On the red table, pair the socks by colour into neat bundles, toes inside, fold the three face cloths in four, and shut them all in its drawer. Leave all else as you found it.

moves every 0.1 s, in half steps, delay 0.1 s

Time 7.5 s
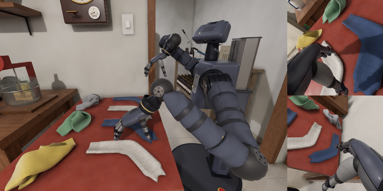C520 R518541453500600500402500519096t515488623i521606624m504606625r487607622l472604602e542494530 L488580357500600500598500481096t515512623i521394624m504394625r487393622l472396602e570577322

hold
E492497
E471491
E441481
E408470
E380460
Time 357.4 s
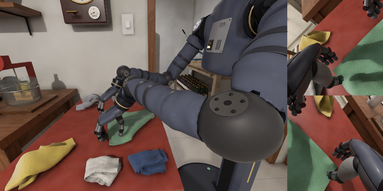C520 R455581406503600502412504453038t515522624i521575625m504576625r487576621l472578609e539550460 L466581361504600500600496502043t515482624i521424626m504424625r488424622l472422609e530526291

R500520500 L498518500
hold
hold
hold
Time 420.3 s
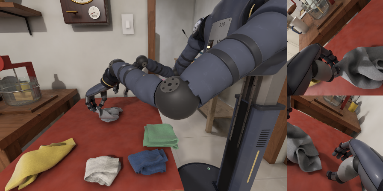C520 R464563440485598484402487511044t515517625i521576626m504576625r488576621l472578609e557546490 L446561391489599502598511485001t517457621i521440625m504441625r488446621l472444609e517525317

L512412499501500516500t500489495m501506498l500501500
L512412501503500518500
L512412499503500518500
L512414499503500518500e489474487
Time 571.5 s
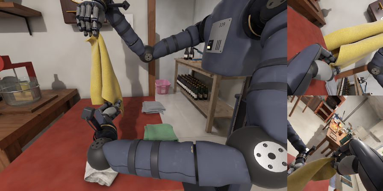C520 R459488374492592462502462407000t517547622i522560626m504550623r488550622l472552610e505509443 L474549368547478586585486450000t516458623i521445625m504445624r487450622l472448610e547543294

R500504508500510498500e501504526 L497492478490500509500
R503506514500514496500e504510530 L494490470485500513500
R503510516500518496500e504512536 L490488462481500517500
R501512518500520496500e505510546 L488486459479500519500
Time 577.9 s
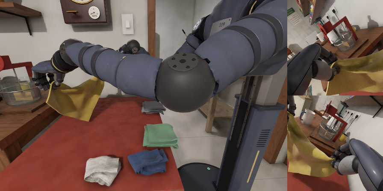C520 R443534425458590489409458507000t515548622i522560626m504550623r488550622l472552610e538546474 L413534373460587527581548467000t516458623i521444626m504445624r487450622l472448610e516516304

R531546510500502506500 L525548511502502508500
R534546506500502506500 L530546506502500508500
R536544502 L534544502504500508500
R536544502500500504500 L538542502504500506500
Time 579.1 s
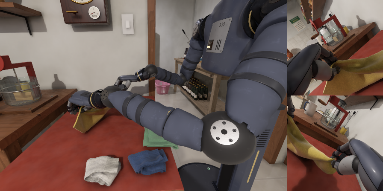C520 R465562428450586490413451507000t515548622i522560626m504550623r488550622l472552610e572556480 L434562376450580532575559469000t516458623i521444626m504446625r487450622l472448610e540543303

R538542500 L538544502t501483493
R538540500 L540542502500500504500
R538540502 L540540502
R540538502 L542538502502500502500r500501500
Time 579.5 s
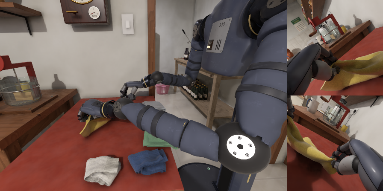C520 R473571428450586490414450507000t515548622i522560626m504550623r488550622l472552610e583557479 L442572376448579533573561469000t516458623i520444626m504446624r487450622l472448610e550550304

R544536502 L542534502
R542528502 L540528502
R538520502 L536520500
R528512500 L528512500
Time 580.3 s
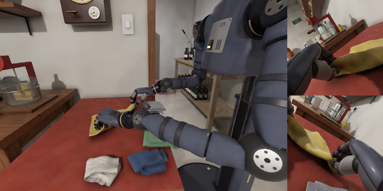C520 R485579428450586490414450507000t515548622i522560626m504550623r488550622l472552610e596556478 L454580377447578533573562470000t516458623i520444626m504446624r487451622l472448610e561555305

hold
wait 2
R496494500500498502500
R492488500 L500498500
R484478499502498500500e471498516 L498498500502498500500
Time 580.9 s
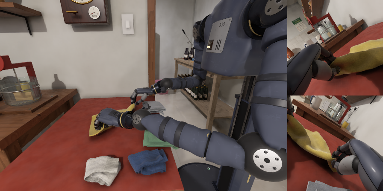C520 R484579428449586490414450507000t515548622i522560626m504550623r488550622l472552610e595556479 L454580377447578533573562470000t516458623i520444626m504446624r487451622l472448610e561555305

R476470497504496500500 L496498500
R468462498504494500500 L494498500504498498500
R464456498504494500500 L492496498
R462454496504494500500 L494496498504498498500
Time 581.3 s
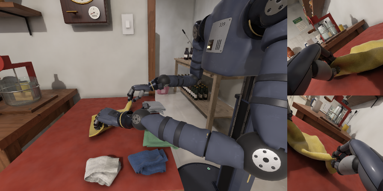C520 R479572428450586491414450503000t515548622i522560626m504550623r488550622l472552610e585555483 L453579377448578534574562472000t516458623i520444626m504446624r487451622l472448610e561555306

R462456494504494500500 L494496498504498500500
R460456496506494500500 L494496498506498500500
R460458496506494500500 L494496498506498498500
R460460492506494500500 L494496498506498498500
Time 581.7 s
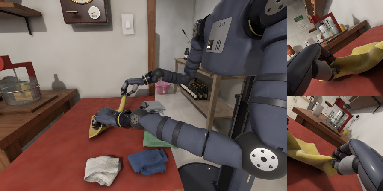C520 R470563427450586492414450497000t516548622i522560626m504550623r488550622l472552610e572554484 L452578377448577536575562475000t516458623i520444626m504446624r487451622l472448610e560555307

R457460490506494500500 L496496498506498498500
R457458490506494500500 L496496498506498498500
R457458490506494500500e436482498 L496496498506498500500
R457460488506496498500e436480494 L494496498508498500500
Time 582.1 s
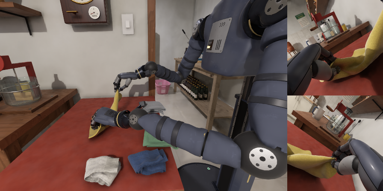C520 R461554425451587494414451491000t516548622i522560626m504550623r488550622l472552610e559551484 L451577376449577539576562479000t516458623i520444626m504446624r487451622l472448610e560555307

R457460486506496498500 L494498498508500498500
R457462484508496500500 L494496498506500498500
R457462484508496502500 L496496496506498498500
R459462484508496502500 L496494498508498500500
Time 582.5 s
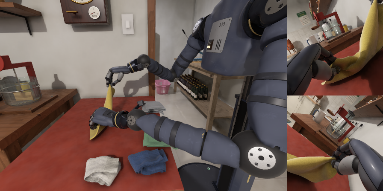C520 R452546423452588497413452486000t516548622i522560626m504550623r488550622l472552610e547547481 L450577376449575542577561483000t516458623i520444626m504446624r487451622l472448610e559555307

R459462484508496502500 L494494498508498500500
R459464482508496502500 L494494498506498500500
R459464480508498502500 L494494498506498500500
R461464476508498502500 L494494498508500498500
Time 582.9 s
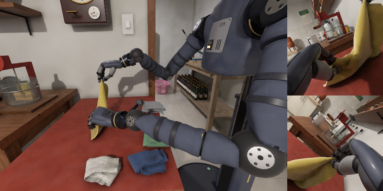C520 R443538419451587501414453480000t516548622i522560626m504550623r488550622l472552610e536543476 L448575376449573545577562487000t516458623i520444626m504446624r487451622l472448610e559555307

R461464474508498504500 L492494496508500498500
R460466472508498504500 L492494496506498500500
R462468470510498503500 L494494498506498500500
R466470472508500504500 L496494498506500500500
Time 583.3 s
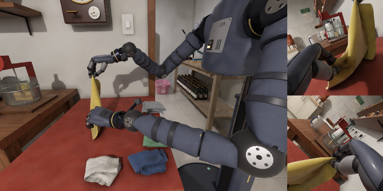C520 R434531414450586506415453476000t516548622i522560626m504550623r488550622l472552610e526537469 L447574376449571549578562491000t515458623i520444626m504446624r487451622l472448610e558554307

R471474476508500504500 L494494498506500500500
R481480481 L496496498
R487488491
R496494496502500500500 L500498500
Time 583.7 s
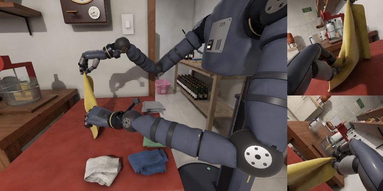C520 R429526409449585510416453474000t516548622i522560626m504550623r488550622l472552610e521534464 L446573375450570551578562493000t515458623i520444626m504446624r487451622l472448610e557554307

hold
hold
hold
hold
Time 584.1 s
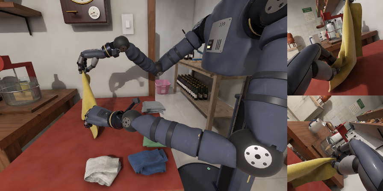C520 R428526409449585511416453473000t516548622i522560626m504550623r488550622l472552610e521534464 L446573375450570551578562493000t515458623i520444626m504446624r487451622l472448610e557554307

hold
hold
R500500500
hold
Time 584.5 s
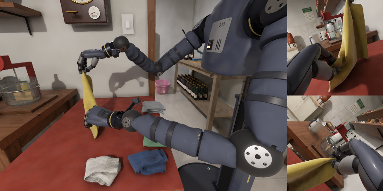C520 R428526409449585511416453473000t516548622i522560626m504550623r488550622l472552610e521534464 L446573375450570551578562493000t515458623i520444626m504446624r487451622l472448610e557554307

hold
hold
hold
hold
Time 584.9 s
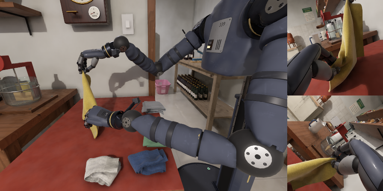C520 R428526409449585511416453473000t516548622i522560626m504550623r488550622l472552610e521534464 L446573375450570551578562493000t515458623i520444626m504446624r487451622l472448610e557554307

hold
hold
hold
hold
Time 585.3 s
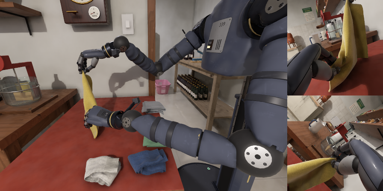C520 R428526409449585511416453473000t516548622i522560626m504550623r488550622l472552610e521534464 L446573375450570551578562493000t515458623i520444626m504446624r487451622l472448610e557554307

hold
hold
hold
hold
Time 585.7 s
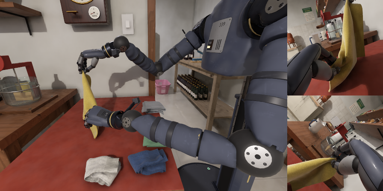C520 R428526409449585511416453473000t516548622i522560626m504550623r488550622l472552610e521534464 L446573375450570551578562493000t515458623i520444626m504446624r487451622l472448610e557554307

hold
hold
hold
hold
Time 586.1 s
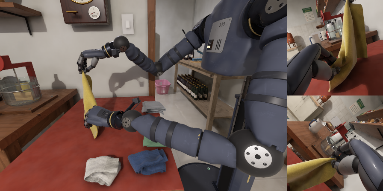C520 R428526409449585511416453473000t516548622i522560626m504550623r488550622l472552610e521534464 L446573375450570551578562493000t515458623i520444626m504446624r487451622l472448610e557554307

R504502500 L502500498
R510502495498498500500 L504500496498500500500
R518506491496496498500 L506498492496500500500
R525508489494494498500e511508511 L509496487492500500500
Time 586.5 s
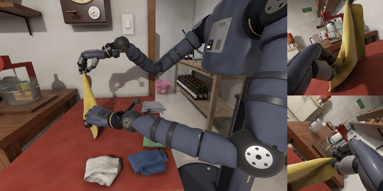C520 R430526408449585510416453473000t516548622i522560626m504550623r488550622l472552610e522535464 L446573375450570550578562492000t515458623i520444626m504446624r487451622l472448610e557554306

R531514488494492498500 L511498485490502501500
R535516486494492496500 L511498483490502501500
R535518486492494496500 L509498481492502502500
R533520488492496496500 L509498481492502502500
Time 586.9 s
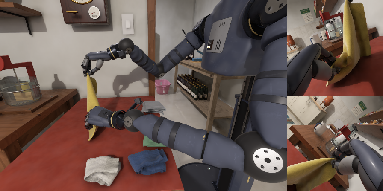C520 R436529405450587503417453471000t516548622i522560626m504550623r488550622l472552610e526538467 L448573371450573546578561487000t516458623i520444626m504446624r487451622l472448610e558552302

R534522490492496496500 L509500481492502502500
R534522492492498498500 L509498481492500500500e503490476
R534524492492498498500 L509500481492500500500
R532526492494498498500 L507500482492502502500
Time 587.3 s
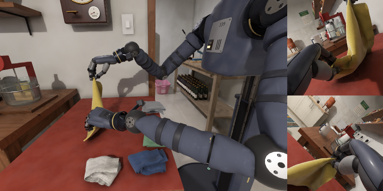C520 R443534403451587497417452472000t516548622i522560626m504550623r488550622l472552610e532543468 L450573367449575542577561483000t516458623i520444626m504446624r487451622l472448610e559550297

R532528492494500498500 L507502482494502502500
R532530494492502498500 L505500482494502502500
R528528496492502498500 L505500482494500500500
R524524497494502498500 L503500486496500500500
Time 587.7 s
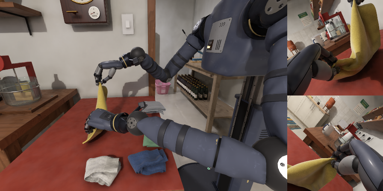C520 R450540401452587492416452475000t516548622i522560626m504550623r488550622l472552610e538547468 L451573363448576539576562479000t516458623i520444626m504446624r487451622l472448610e560549293

R516518497 L503500490
R510512497498502500500 L502500494
L500500498498500500500
R502500500
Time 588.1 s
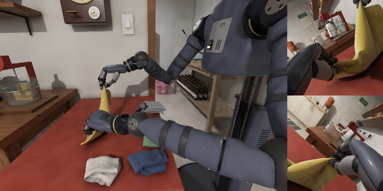C520 R453544401452587491416451477000t516548622i522560626m504550623r488550622l472552610e541549468 L452573361448577538576562479000t516458623i520444626m504446624r487451622l472448610e561548292

hold
hold
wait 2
R504504502 L502500500
R508508502498500500500
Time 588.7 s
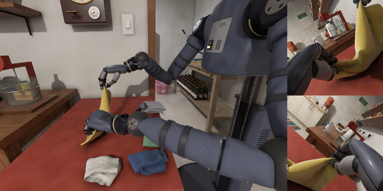C520 R453544401452587491416451477000t516548622i522560626m504550623r488550622l472552610e542550468 L452573361448577537576561478000t516458623i520444626m504446624r487451622l472448610e561548292

R514516503496502500500 L504502500498502502500
R520524507496504500500 L504504500
R527532509496506500500e535514510 L506506502496500500500
R529534508496506500500 L506504502496500500500
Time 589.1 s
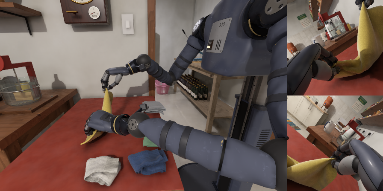C520 R457548402452587489415451480000t516548622i522560626m504550623r488550622l472552610e547552470 L452574361448577537575562477000t516458623i520444626m504446624r487451622l472448610e561548292

R531536510496506500500 L506504504496502502500
R531536512494506500500 L504506502496502502500
R529536512494506500500 L506506502
R527536513496508500500 L506506504496500500500
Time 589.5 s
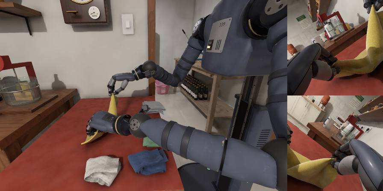C520 R463555404451586488415450486000t516548622i522560626m504550623r488550622l472552610e557556471 L453575361447578535574562474000t516458623i520444626m504446624r487451622l472448610e562549292

R527536515496508500500 L506506504
R527536515496508498500 L504506504498502502500
R527536517496506498500 L504506504498502502500
R525536519496506500500 L504506506
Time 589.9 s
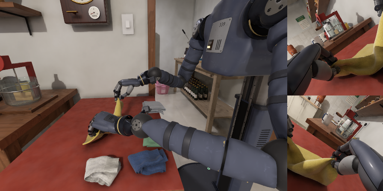C520 R469563407451586488414450492000t516548622i522560626m504550623r488550622l472552610e567558472 L455576362447578534573562473000t516458623i520444626m504446624r487451622l472448610e563549293

R525534521496508500500 L504506508498500500500
R527534523496508500500 L504506508
R527532521496508500500e543502512 L506506508498502500500
R527532521496508500500 L506506508
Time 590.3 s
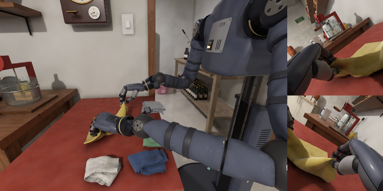C520 R474569411450586488414450498000t516548622i522560626m504550623r488550622l472552610e574559473 L455577363447578533573562472000t516458623i520444626m504446624r487451622l472448610e564550294

R529530522498508500500 L505506510
R529528522498508500500 L505506510500502500500
R527524521498506500500 L507504510
R523520519498506500500 L504504508500502500500
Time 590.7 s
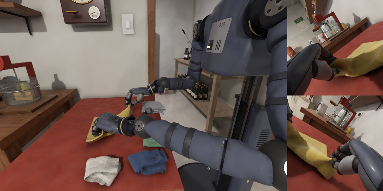C520 R480576416449586489414450504000t516548621i522560626m504550623r488550622l472552610e586559475 L457579365447578533573562470000t516458623i520444626m504446624r487451622l472448610e564551295

R517514515 L504504508
R513508509500502498500
hold
R502502500500502500500 L500500500
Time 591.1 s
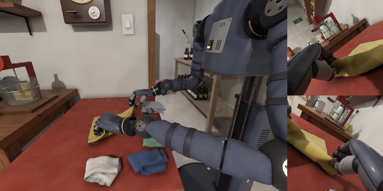C520 R484579419450586490414450507000t515548621i522560626m504550623r488550622l472552610e590558476 L458579367448578534573562470000t516458623i520444626m504446624r487451622l472448610e564551296

hold
R500500500
hold
Lt502483493
R498498500t501506497i498488496m500502501r500503500l500503500 L498498502t501489496i500509497m500502499r500497500l500498500
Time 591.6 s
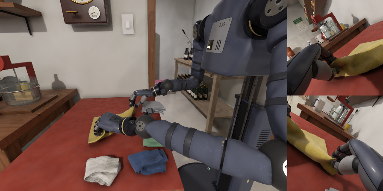C520 R484579419449586490414450507000t515548621i522560626m504550623r488550622l472552610e590558475 L458579367448578534573562470000t516458623i520444626m504446624r487451622l472448610e564551296

R494498500t500495501i498494498m500506502r500507500l500505500 L496496502t500499499i500502498m500498500r500493500l500495500
R494496500t500483503i499503499m500510502r500510500l499514500 L494496502t499511501i500493500m500491501r500486501l500486500
R494496500t500486503i499500499l500505499 L494496502t499508501i500497499m500495500r500492500l500492500
R494496500t501479502i500509499m500516501r500509500l500509500 L496496502t500517501i500488500m500488500r500492499l500491500
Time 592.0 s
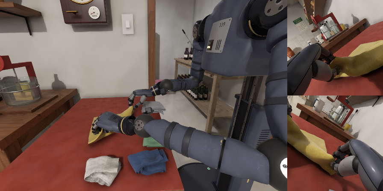C520 R483578419449586490414450507009t515536624i521562626m504558624r488559622l472562609e589558475 L456579367448578534573562470010t515465624i521440625m504440625r487440622l472438610e563551296

R494496500t500491501i500503500m500510502r500505500l501504500 L496496502t500506501i500496500m500497500r500496499
R494496500t500489500i500511499m500517501r500510500l500510500 L496496502t500511500i500489500m500490500r500490500l500491500
R494496500t500499500i499505500m500510501r500506500l500506500 L496494502t500503500i500497500m500497500r500494500l500494500
Rt500494500i499511499m500514499r500510500l500510500 L496496502t500508500i500492500m500491500r500490500l501490500
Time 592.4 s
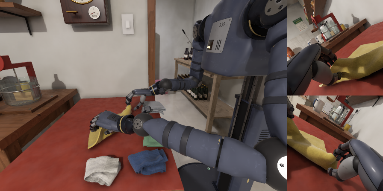C520 R481578419449586490414450507034t515523625i521572625m504574626r487569622l472570609e587559475 L456578368448578534573562470030t515476624i521430625m504431625r487431621l472430610e562551296

R498498500i499508499 L496496500r500494500
L498498500
Rm500502500 Lm500499500
Ri500499500m500499500
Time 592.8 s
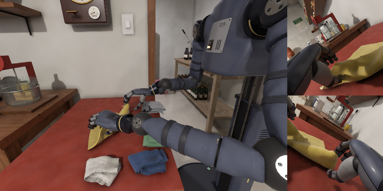C520 R481577419449586490414450507046t515519625i521579624m504582625r487575622l472577609e587559475 L455577368448578534573562470040t515481624i521426625m504426625r487426621l473423610e562551296

Ri500498501m500497501
R500498502i500497501m500496501
R504496504i500497501m500495501 L502496494498500498500
R508492508502500498500t500502499i500501500m500500499r500499500l500499500 L501492488498498496500t500501500i500499500m500499500r500499500l500499500
R515484513502498496500t500499500i500499500m500497500r500501500l500501500 L503486476498496494500
R517476519502498494500i500499500m500497500 L504482468495492490500
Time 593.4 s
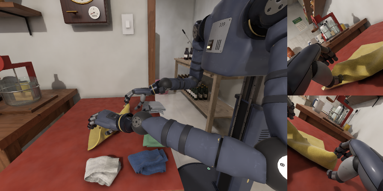C520 R482576420450586491413451507042t515520624i521577625m504578625r487575622l472576609e588558477 L455576366449579533574560470041t515481624i521425625m504425625r487425621l473423610e561549293

R515472517503498490500i500498500m500496500r500501500 L504478462493490488500
R507470512505496488500i500498500m500497500e470488530 L502476462493490484500
R492470504505492484500 L496474464493488482500
R478472499505490482500i501500500m501500500 L492474468491486480500
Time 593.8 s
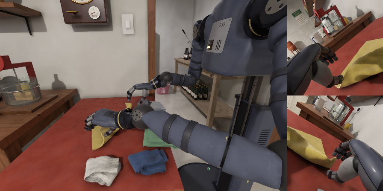C520 R485570423457590492410457503041t515519625i521575625m504574625r487576622l472577609e582555483 L456572358455585525581551473042t515482624i521425625m504425625r487425621l473422610e559544287

R464472494507490480500i500501500m500501500 L490476472489486479500
R455474490507488478500 L489478475487486479500
R451478489507486480500 L489482477489486479500
R449484489507486482500 L489486479491488478500
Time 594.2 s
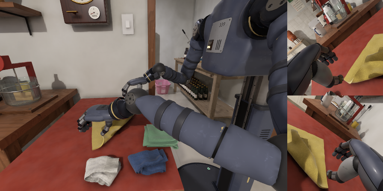C520 R478565422472596493404471494042t515519625i521575625m504575625r487576622l472577609e564553483 L454567351466593514591536478042t515482624i521425625m504425625r487425621l473422610e552540286

R451490489505486484500 L489492481491490480500
R451494489505488486500 L489496483493490484500
R453498487505490488500 L491498484493492486500
R453498483503490490500 L491498486495492486500
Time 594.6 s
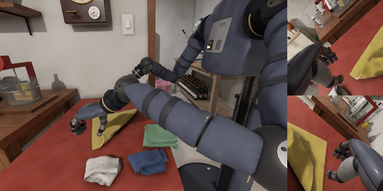C520 R467563419484599495403483484042t515519625i521575625m504575625r487576622l472577609e549549479 L452566347478597506596523484042t515482624i521425625m504425625r487425621l473422610e546537288

R451500483503488490500 L491498486495492486500
R447500481503488490500 L491498486495494486500
R447500481504490492500 L489500489497494486500e476484503
R447500479504490494500 L491500490497494488500
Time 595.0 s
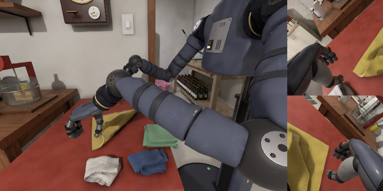C520 R457564416492600497404492475042t515519625i521575625m504575625r487576622l472577609e538545474 L451566344488599502599512488042t515482624i521425625m504425625r487425621l473422610e541535289

R451500481504492496500 L494498492497496490500
R457500482502494496500 L496498494500498494500
R469500486500496498500 L496500496500498496500
R481500491500496500500
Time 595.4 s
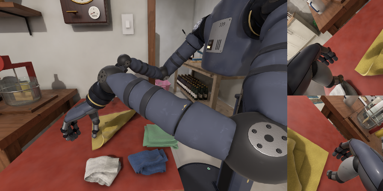C520 R447564412497600499405496469042t515519625i521575625m504575625r487576622l472577609e530541468 L450566342494600501599506491042t515482624i521425625m504425625r487425621l473422610e539534290

R492500496
hold
hold
R496502498500496500500 L498500504500496498500
